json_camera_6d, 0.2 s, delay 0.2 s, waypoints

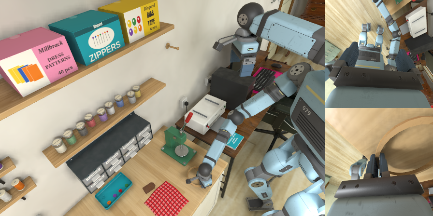R 258 481 1224, 9 74 67, -42 -58 70, 8. L 288 -158 721, 9 74 67, -6 -67 74, 94. Camera 2010, -9 -74 -67
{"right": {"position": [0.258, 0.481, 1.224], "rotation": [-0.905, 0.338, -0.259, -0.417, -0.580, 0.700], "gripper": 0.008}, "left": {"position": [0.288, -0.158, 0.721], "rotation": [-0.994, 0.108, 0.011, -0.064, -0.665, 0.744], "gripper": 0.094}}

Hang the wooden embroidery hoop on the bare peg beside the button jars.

{"right": {"position": [0.253, 0.440, 1.186], "rotation": [-0.905, 0.332, -0.267, -0.418, -0.572, 0.706], "gripper": 0.000}, "left": {"position": [0.289, -0.158, 0.721], "rotation": [-0.994, 0.108, 0.011, -0.064, -0.665, 0.744], "gripper": 0.094}}
